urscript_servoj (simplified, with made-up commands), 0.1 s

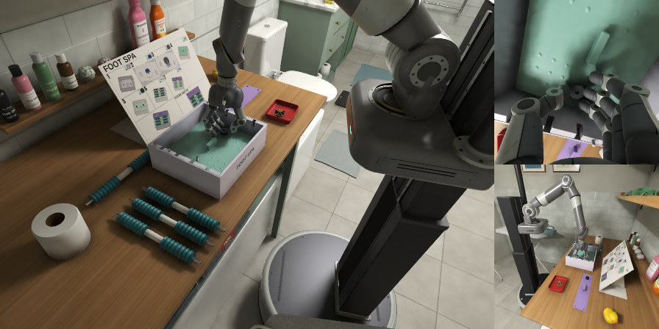R joints -4 51 -28 113 46 33 -75, 521 -155 75, 3 3 -100, 100 3 3, 23, tips 0 -23 175, 30 30 178, 0 23 176, -30 16 178. Torso joints 921. Base. Camera 317 683 731, 10 -71 -69, -98 -19 6
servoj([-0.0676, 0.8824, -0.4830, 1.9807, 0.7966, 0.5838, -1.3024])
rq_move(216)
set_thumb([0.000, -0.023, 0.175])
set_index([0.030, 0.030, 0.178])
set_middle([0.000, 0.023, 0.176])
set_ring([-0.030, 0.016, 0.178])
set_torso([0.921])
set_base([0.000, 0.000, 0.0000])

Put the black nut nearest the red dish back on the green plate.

servoj([-0.0686, 0.8810, -0.4832, 1.9819, 0.7961, 0.5841, -1.3021])
rq_move(199)
set_thumb([0.000, -0.033, 0.175])
set_middle([0.000, 0.027, 0.175])
set_ring([-0.030, 0.017, 0.178])
set_base([0.000, 0.000, 0.0003])
